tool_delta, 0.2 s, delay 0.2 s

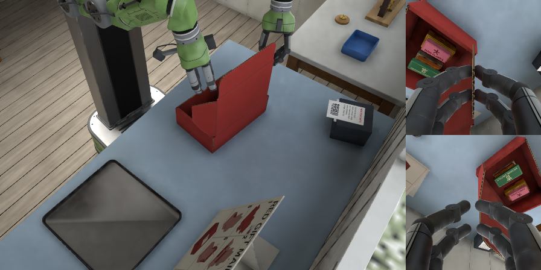R 11 665 658, 26 96 -3, -10 6 99, 5, tips 18 -11 147, 18 10 147, -18 12 147, -18 -11 147. L 218 765 868, -4 95 -31, 99 -1 -14, 0, tips 19 6 146, 18 -6 146, -18 -6 145, -18 7 145. Base. Camera 976, 1 80 60, 100 -1 0

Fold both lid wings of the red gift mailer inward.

R397513498495518444495t500506500i500494500m500492500r500507500 L500501501500500500500t500475485i500534477m500533477r500467477 B500500500
